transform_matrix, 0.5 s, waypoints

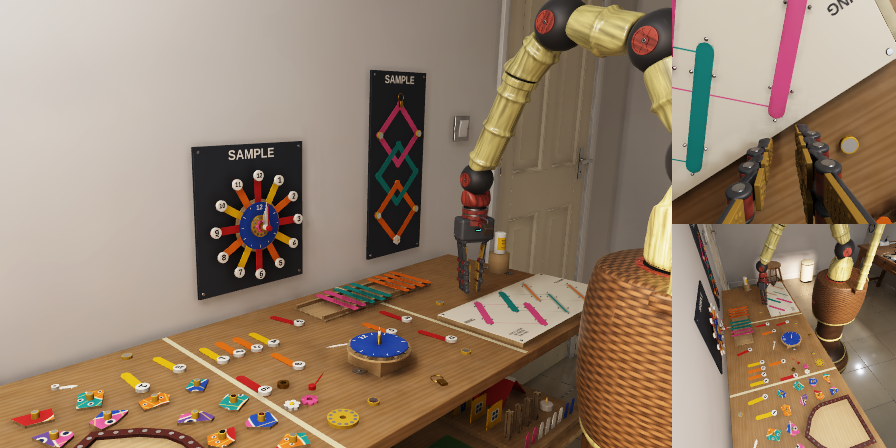R 578 -80 57, 0 -1 -100, 43 90 -1, 22. Base. Camera -344 1097 527, 77 -60 -21, -62 -79 1
matrix: -0.901 0.433 -0.001 0.578 0.433 0.901 -0.006 -0.080 -0.002 -0.006 -1.000 0.057; gripper: 0.022
base: 0.000 0.000 0.000

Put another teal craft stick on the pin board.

matrix: -0.998 -0.058 0.007 0.739 -0.058 0.998 -0.005 0.055 -0.006 -0.006 -1.000 0.057
